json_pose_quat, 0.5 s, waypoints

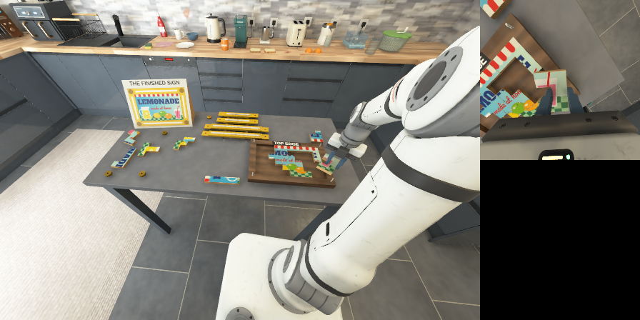R 451 -148 90, 0 0 -100, -52 -85 0, 28. Base. Head 9 50. Camera -1 162 594, 63 10 -77, 15 -99 0
{"arm": {"position": [0.451, -0.148, 0.090], "rotation": [0.001, 0.962, -0.271, -0.002], "gripper": 0.028}, "base": [0.000, 0.000, 0.000], "head": [0.154, 0.880]}

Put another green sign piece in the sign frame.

{"arm": {"position": [0.461, -0.124, 0.060], "rotation": [-0.002, 0.999, 0.032, -0.003], "gripper": 0.000}}
